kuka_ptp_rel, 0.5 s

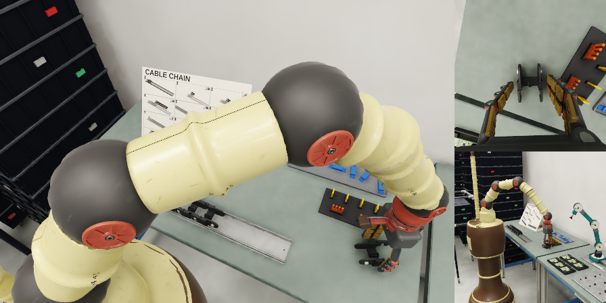R joints 48 37 32 73 1 38 14, 468 -484 37, 1 1 -100, 89 45 1, 80. Torso joints 313. Base. Camera 37 -313 824, 56 35 -75, 45 -89 -8

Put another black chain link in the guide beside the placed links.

PTP_REL {A1 0.02, A2 0.18, A3 -0.11, A4 -0.17, A5 -0.02, A6 0.23, A7 0.00}
GRIP(45.0)
